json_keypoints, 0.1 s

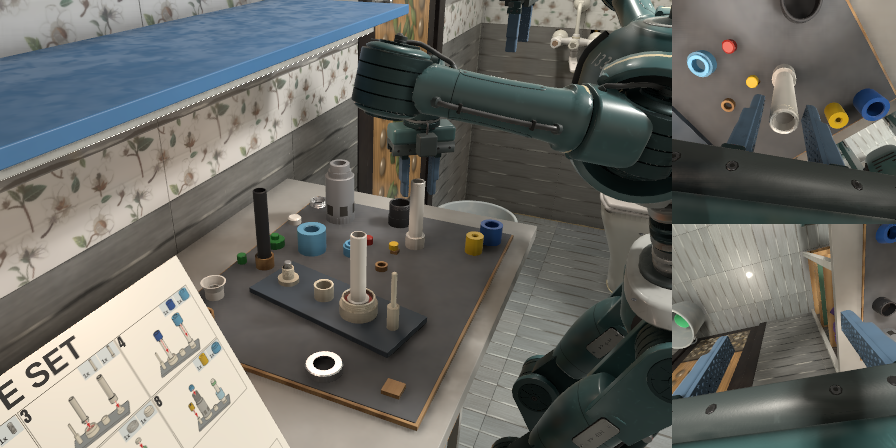R 309 -298 1191, 0 0 -100, 0 100 0, 110. L 392 46 981, 0 0 -100, -80 -59 0, 39. Base. Camera 67 1016 1427, 40 -79 -46, -89 -45 -1
{"right": {"points": [309.1, -297.7, 1310.7, 309.1, -362.7, 1190.7, 309.1, -232.7, 1190.7]}, "left": {"points": [391.6, 45.9, 1100.5, 367.6, 28.5, 980.5, 415.4, 63.8, 980.6]}, "base": [0.0, 0.0, 0.000]}

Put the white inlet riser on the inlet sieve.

{"left": {"points": [391.9, 46.0, 1070.2, 368.1, 28.4, 950.2, 415.9, 63.6, 950.3]}, "base": [-0.2, 0.0, 0.000]}
